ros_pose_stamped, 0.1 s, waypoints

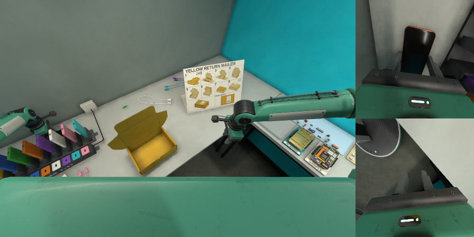R 411 -243 153, -1 0 -100, 100 0 -1, 35. L 496 773 12, 0 0 -100, -81 -58 0, 66. Base. Head 0 55. Camera 125 0 733, 57 0 -82, 0 -100 0
right_pose: {position: {x: 0.4109, y: -0.2434, z: 0.1529}, orientation: {x: -0.707, y: -0.707, z: 0.002, w: 0.002}}
right_gripper: {position: 0.0354}
left_pose: {position: {x: 0.4964, y: 0.7734, z: 0.0120}, orientation: {x: -0.889, y: 0.457, z: 0.001, w: 0.000}}
left_gripper: {position: 0.0655}
base: {forward: 0.0000, left: 0.0000, turn_left: 0.000}
head: {pan: 0.001, tilt: 0.962}

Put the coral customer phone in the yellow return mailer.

right_pose: {position: {x: 0.4115, y: -0.2426, z: 0.1530}, orientation: {x: -0.710, y: -0.704, z: -0.002, w: 0.003}}
left_pose: {position: {x: 0.4979, y: 0.7733, z: 0.0266}, orientation: {x: -0.887, y: 0.462, z: 0.001, w: -0.004}}
left_gripper: {position: 0.0503}
base: {forward: -0.0002, left: 0.0002, turn_left: -0.001}
head: {pan: 0.002, tilt: 0.958}
